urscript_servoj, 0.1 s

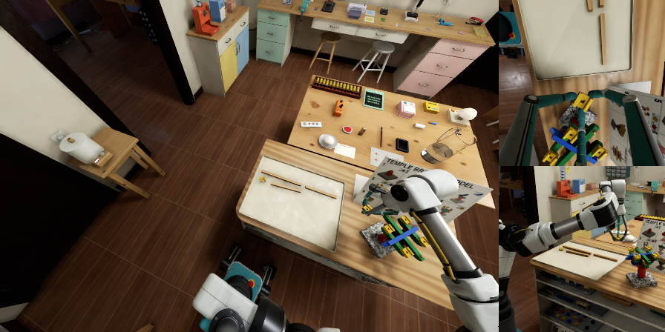R joints 138 53 -111 99 111 -94 72, 628 -323 207, 2 0 -100, 88 -48 1, 29, tips 0 -19 198, 20 10 199, -19 10 199. Torso joints 193. Base. Camera 219 25 933, 41 24 -88, 50 -87 -1
servoj([2.4081, 0.9244, -1.9395, 1.7350, 1.9363, -1.6437, 1.2530])
rq_move(213)
set_thumb([0.000, -0.019, 0.198])
set_index([0.020, 0.010, 0.199])
set_middle([-0.019, 0.010, 0.199])
set_torso([0.193])
set_base([0.000, 0.000, 0.0000])

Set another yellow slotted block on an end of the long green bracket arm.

servoj([2.3962, 0.9418, -1.9557, 1.5651, 1.8951, -1.6851, 1.1748])
rq_move(235)
set_thumb([0.000, -0.017, 0.198])
set_index([0.013, 0.009, 0.197])
set_middle([-0.012, 0.009, 0.197])
